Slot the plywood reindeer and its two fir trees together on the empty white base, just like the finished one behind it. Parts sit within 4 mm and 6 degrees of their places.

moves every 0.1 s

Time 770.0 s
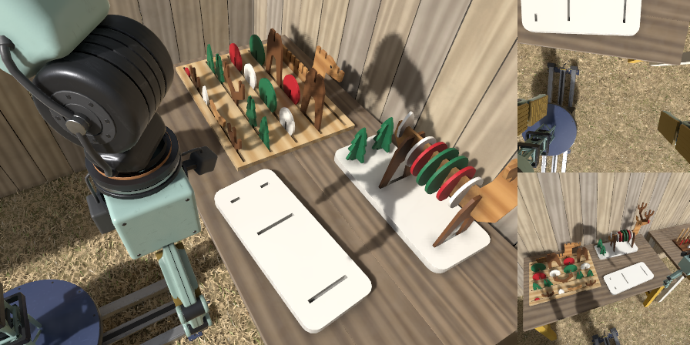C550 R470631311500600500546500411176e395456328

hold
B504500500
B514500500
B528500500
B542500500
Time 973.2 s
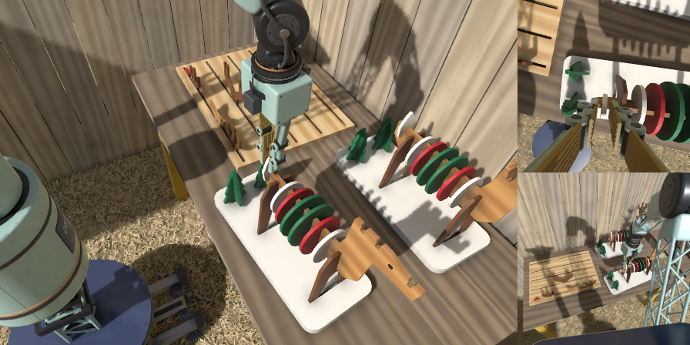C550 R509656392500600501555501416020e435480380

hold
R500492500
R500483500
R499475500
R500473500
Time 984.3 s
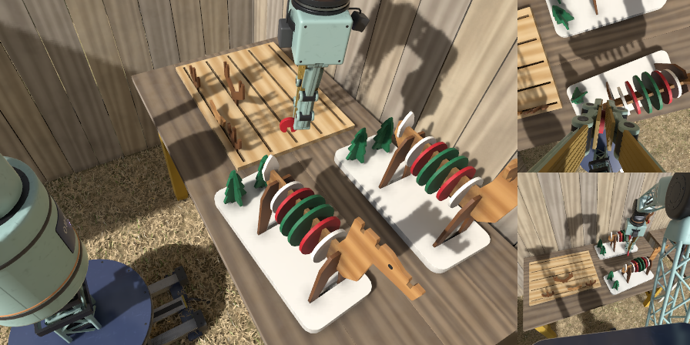C550 R525625390498600502509502400006e429476377

R528492449498489499500
R528492449498489499500
R528491449498489499500
R528492448499489499500
R528492448499490499500
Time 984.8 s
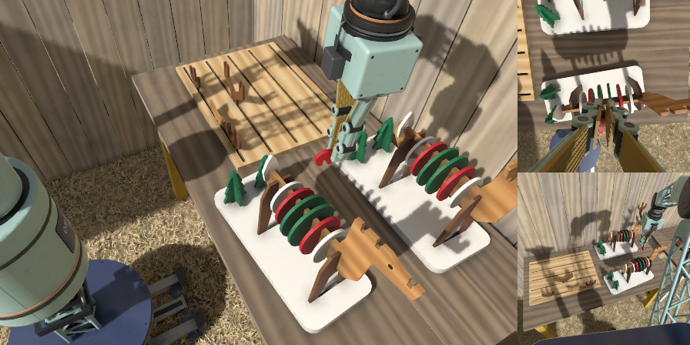C550 R540620364498600502529502404006e437480365

R528492448499490499500
R528492449498490499500
R528492449498491499500
R528493449498491498500
R528496448499491498500
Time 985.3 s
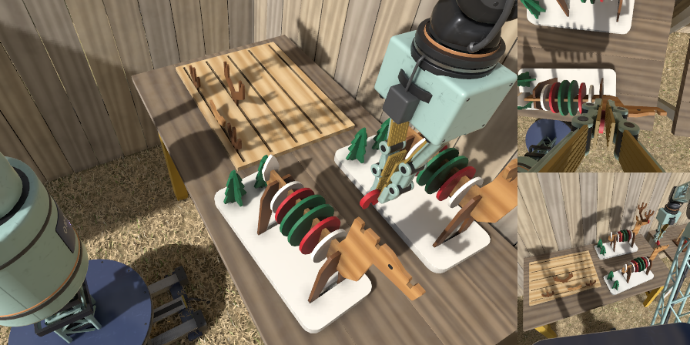C550 R553615340498600502544503410006e447488353

R527500449499492499500
R526507453499493499500
R522514460498495499500
R516520471
R510524482
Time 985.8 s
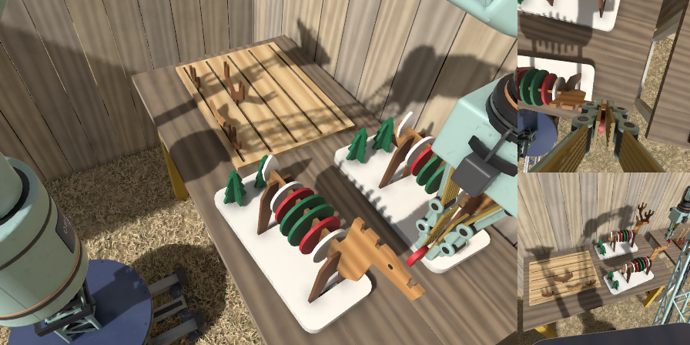C550 R566619316498600502554503416006e459499341

R505521492
R502516498
R500507500
hold
hold
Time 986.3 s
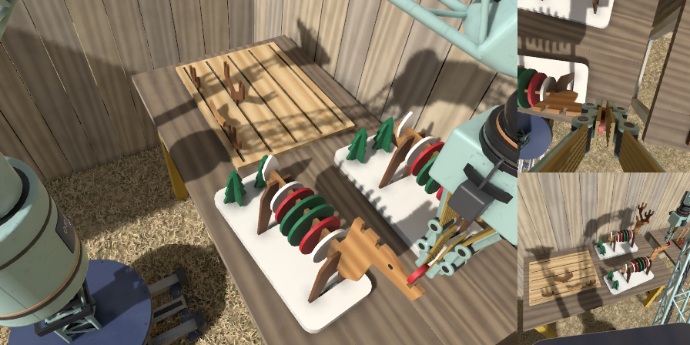C550 R567625314499600500554501416006e460501340

hold
R501504500
R501507500
R501511500
R500514501
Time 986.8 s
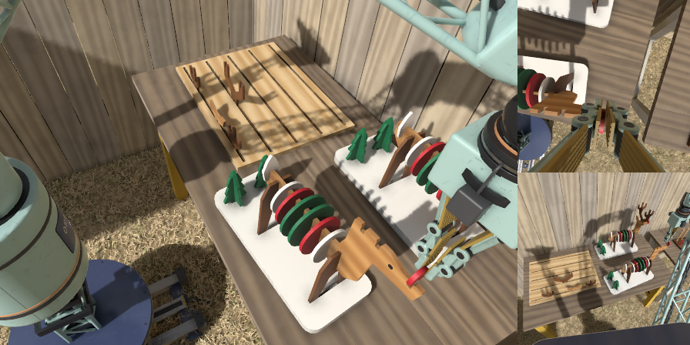C550 R568628314499600500554501416006e461502340

R500517501
R500517500
R500513499
R500509500
R500505500
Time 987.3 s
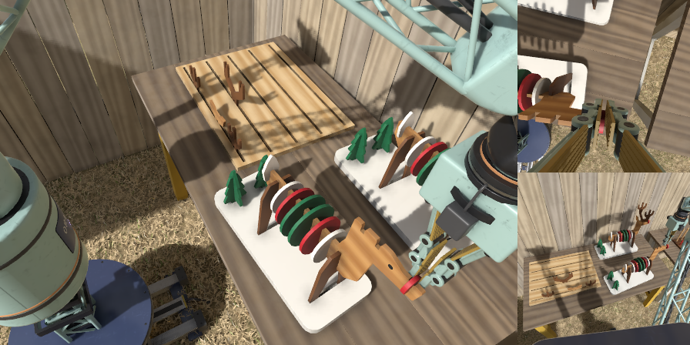C550 R568635314499600501554501416006e463504340

hold
hold
hold
R500500500500500500511
hold
hold
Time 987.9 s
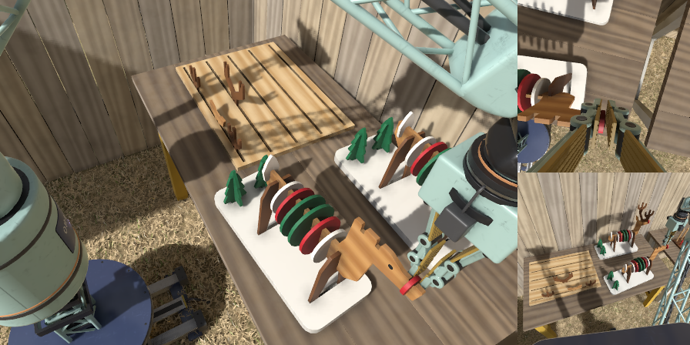C550 R568636314499600500554501416010e464504340

hold
hold
hold
R500494500
R500489500
R500483500
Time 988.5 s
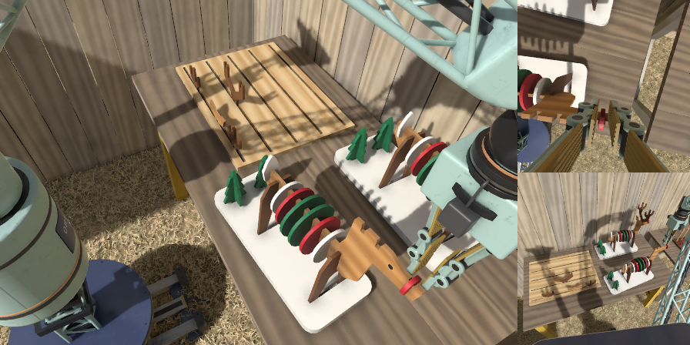C550 R568633314499600500554501416018e463503340

R500481501
R499476502
R497473505
R492474513500502500500
R488478523500504500500
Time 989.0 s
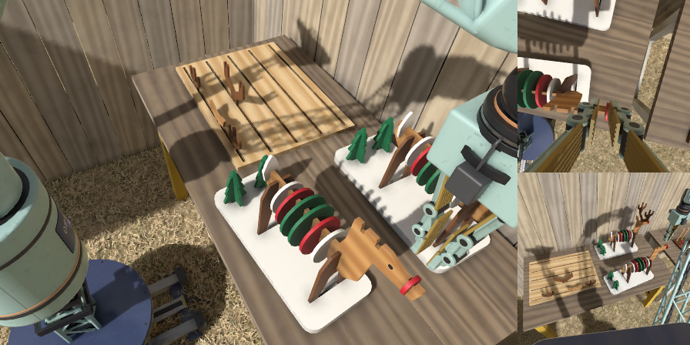C550 R565620317500600500553500415018e458498342

R482486534500507500500
R477495541500509501500
R474503547500511501500
R473509548500513501500
R473512549501514501500
